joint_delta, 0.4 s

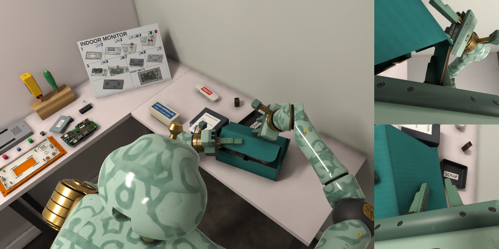R joints 83 20 -65 78 -129 77 -70, 650 -9 149, 34 53 -78, 90 5 43, 34. L joints 35 24 -30 100 -83 42 -2, 552 22 153, 37 -92 9, -24 -1 97, 2. Torso joints 254. Base. Camera 2 -180 891, 55 40 -74, 49 -86 -11

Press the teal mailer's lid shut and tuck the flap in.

R495503499507500499503501 L501510496518492496515579 B500500500
